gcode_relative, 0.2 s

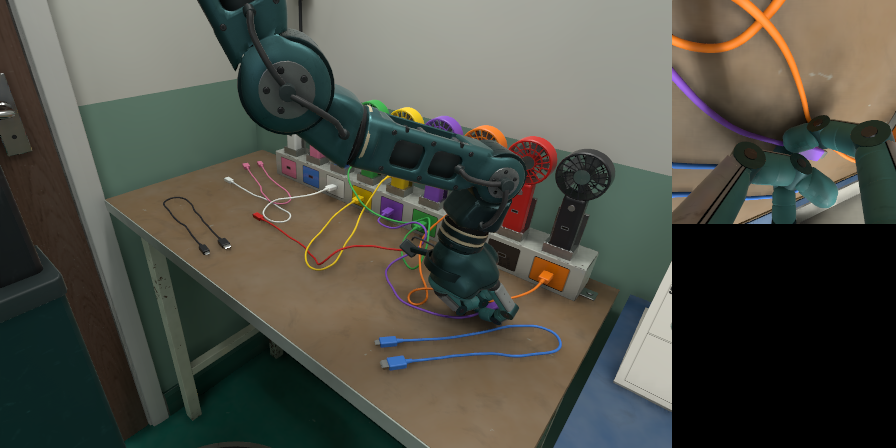R 395 -256 -1, 37 -23 -90, 76 -48 44, 15, tips 0 29 107, 8 4 136, -8 5 135. Base. Camera -111 -419 439, 64 58 -50, 68 -73 1

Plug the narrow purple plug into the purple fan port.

G91 G1 X-0.4 Y0.1 Z5.6 A0.0 B0.0 C0.0 S0.4
